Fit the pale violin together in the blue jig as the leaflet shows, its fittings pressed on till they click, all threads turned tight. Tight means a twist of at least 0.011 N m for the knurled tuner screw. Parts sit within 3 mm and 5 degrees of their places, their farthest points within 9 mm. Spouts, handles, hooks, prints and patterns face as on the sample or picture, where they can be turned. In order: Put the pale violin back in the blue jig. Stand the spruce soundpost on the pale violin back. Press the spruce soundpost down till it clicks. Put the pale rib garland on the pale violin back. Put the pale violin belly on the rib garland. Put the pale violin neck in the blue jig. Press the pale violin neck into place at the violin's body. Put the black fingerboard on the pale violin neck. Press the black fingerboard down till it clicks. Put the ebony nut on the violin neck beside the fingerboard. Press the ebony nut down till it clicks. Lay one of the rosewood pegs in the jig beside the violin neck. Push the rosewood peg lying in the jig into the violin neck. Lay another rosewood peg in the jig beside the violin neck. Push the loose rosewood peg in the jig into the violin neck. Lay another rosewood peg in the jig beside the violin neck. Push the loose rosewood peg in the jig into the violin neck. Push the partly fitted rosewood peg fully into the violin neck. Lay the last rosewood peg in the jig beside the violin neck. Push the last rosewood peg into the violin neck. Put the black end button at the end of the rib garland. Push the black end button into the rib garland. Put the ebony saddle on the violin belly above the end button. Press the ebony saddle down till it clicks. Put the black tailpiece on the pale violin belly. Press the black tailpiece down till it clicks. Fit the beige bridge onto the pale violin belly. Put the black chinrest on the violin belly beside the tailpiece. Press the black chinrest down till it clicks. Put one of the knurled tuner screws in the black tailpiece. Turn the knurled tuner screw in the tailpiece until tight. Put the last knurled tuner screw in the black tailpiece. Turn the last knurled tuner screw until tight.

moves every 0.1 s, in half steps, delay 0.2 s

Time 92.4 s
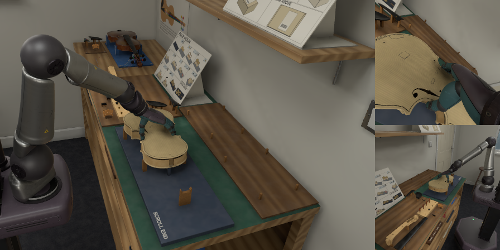C531 R480674509503600500591497542096t516502624i521617617m504612622r489615617l472605601e422573429

hold
hold
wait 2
R503502500t500527499i500479507m501492502r499492503
R504502501t501500500i500500501m500500501r500500501
R509502502t500498500i500502499m500502499r500502499l500502499
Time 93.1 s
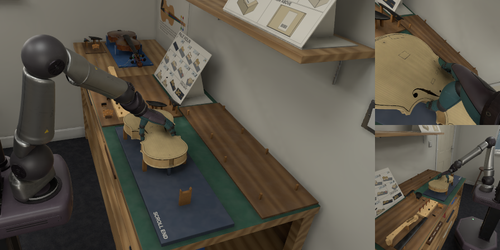C531 R481674509503600500591497542096t516501624i520617617m504612622r489615617l472605601e422573429

R509498502t500497500i500503497m500504497r500504497l500505497
Rt500489499i500509492m500509493r500510492l500510493
R504498501t500476491i501511490m500513490r499512490l500510492
Rt497477488i501507494m500507495r499505496l500506495
R500496500t498487492i500499501m500499501r499497502l500499500
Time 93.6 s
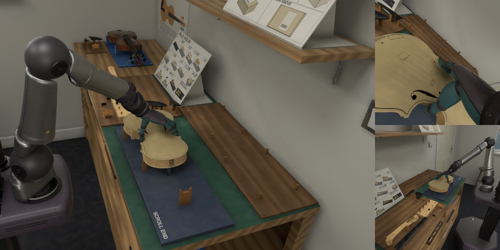C531 R482675509503600500591498541096t516484622i521627610m504622615r489626610l472615594e424573429

R500488500t500500499i500494505m500493505r500492506
R498474499t501505503i500492507m500494505r500492506
R500454497t501504503i500491507l500500501
R500440497t501503501l500499502e461490484
R500442497t500501500m500499500l500500501e466492485
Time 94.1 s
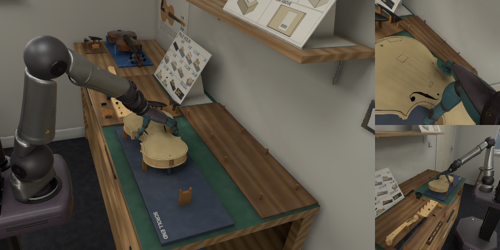C531 R482671510503600500591497541096t515475616i521621615m504618619r488618615l472615594e422573429

R498450499e474494487
R498468499e483498492
Re491498495
hold
hold
